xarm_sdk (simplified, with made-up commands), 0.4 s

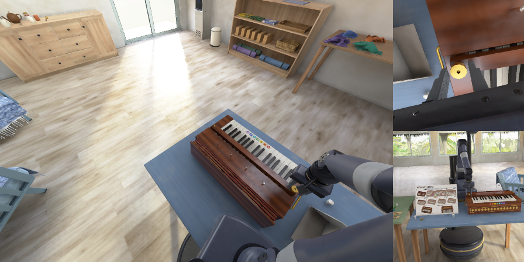R 392 -11 174, 1 0 -100, 11 99 0, 36. Base. Camera 1 200 775, 50 38 -78, 61 -79 0
arm.set_servo_cartesian([391.6, -11.5, 174.4, -180.0, 0.3, 173.8])
arm.set_gripper_position(280)
base.move(0.0, 0.0, 0.0)

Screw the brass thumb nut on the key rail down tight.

arm.set_servo_cartesian([391.7, -11.2, 173.9, -179.8, 0.0, 222.4])
